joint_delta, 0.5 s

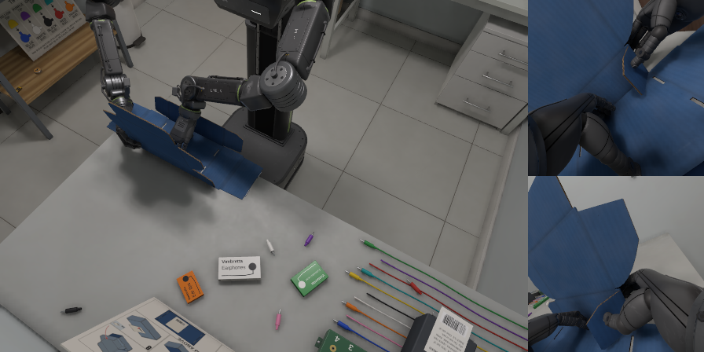R joints 61 46 -103 84 55 19 90, 545 -93 857, -1 94 -35, 100 1 0, 25, tips 13 23 103, 18 62 105, 3 60 105, -10 60 102, -23 60 92. L joints 76 17 -114 100 29 -72 106, 485 0 813, 3 1 -100, -100 -1 -3, 81, tips 13 11 102, 17 -89 104, 3 -90 105, -11 -90 102, -24 -87 86. Torso joints 737. Base. Camera 919 529 1740, -44 -23 -86, -51 86 3

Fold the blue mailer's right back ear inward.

R593582394522421519578519t500489501i500508500m500507500r500508500l500510500 L490497498477511520490492t502496501i500499500m501502502r500501500l500499500 T499 B500500500
